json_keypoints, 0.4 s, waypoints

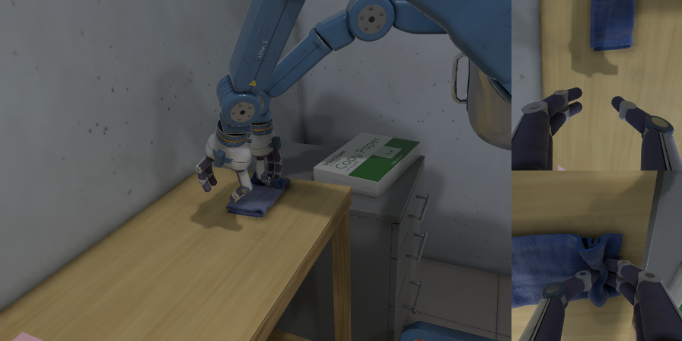R 638 -28 150, -3 -3 -100, 0 -100 3, 4, tips 0 -4 143, 12 17 145, -12 16 146. L 616 228 261, 39 -17 -90, -92 0 -40, 42, tips 0 30 146, 12 -29 146, -12 -29 146. Camera 156 868 664, 46 -78 -42, -88 -46 -11
{"right": {"points": [641.2, -24.6, 270.0, 638.1, -15.9, 149.8, 638.1, -39.5, 150.4], "thumb": [0.0, -4.2, 143.3], "index": [11.5, 17.2, 145.3], "middle": [-11.5, 16.0, 145.6]}, "left": {"points": [568.7, 248.5, 369.6, 587.4, 228.0, 248.8, 644.4, 228.3, 273.5], "thumb": [0.0, 30.3, 145.7], "index": [11.5, -29.0, 146.4], "middle": [-11.5, -28.7, 146.4]}}

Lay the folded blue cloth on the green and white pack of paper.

{"right": {"points": [637.6, -41.9, 288.0, 634.1, -31.4, 168.1, 634.0, -51.4, 168.0], "thumb": [0.0, 13.6, 133.3], "index": [11.5, 3.0, 140.0], "middle": [-11.5, -1.1, 139.2]}, "left": {"points": [569.7, 248.4, 369.1, 588.1, 227.9, 248.2, 645.3, 228.1, 272.9], "thumb": [0.0, 30.9, 145.8], "index": [11.5, -29.2, 146.5], "middle": [-11.5, -29.5, 146.5]}}
